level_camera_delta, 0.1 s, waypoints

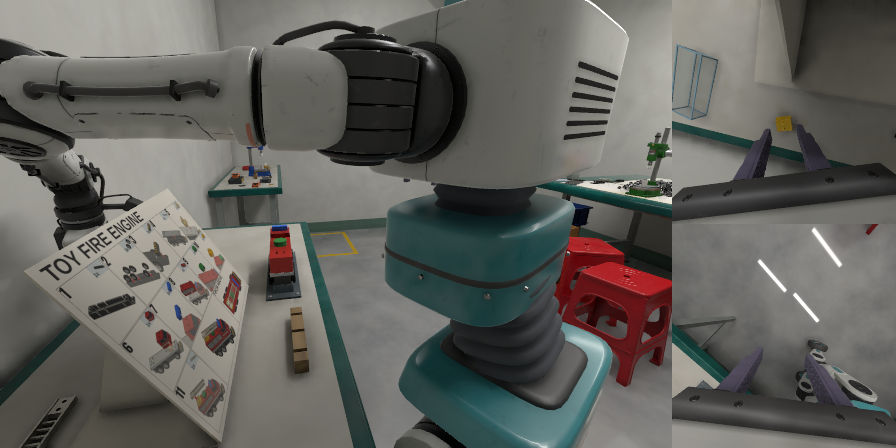R 248 157 917, 0 100 0, 76 0 -66, 77. L -479 327 571, -9 98 16, 46 18 -87, 46. Base. Camera 395, 0 30 95, 100 1 0

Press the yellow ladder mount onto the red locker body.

R500500500500500500500 L500510502499500499500 B500500500
